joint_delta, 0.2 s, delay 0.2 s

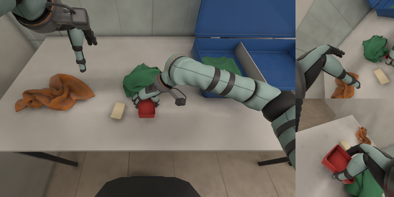R joints 69 41 -56 108 102 -76 4, 442 2 57, 0 -1 -100, -1 100 -1, 60, tips 13 5 105, 18 77 106, 3 77 105. L joints 119 76 -73 130 117 -103 114, 452 146 290, 0 0 -100, -100 0 0, 81, tips 13 10 103, 18 -89 104, 3 -90 105. Torso joints 173. Base. Head 0 44. Camera 186 1 495, 55 0 -84, 0 -100 0

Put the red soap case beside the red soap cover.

R463547519559472509544485t500508500i500496500m500495500 L498499499501497501500500 T501 B500500500
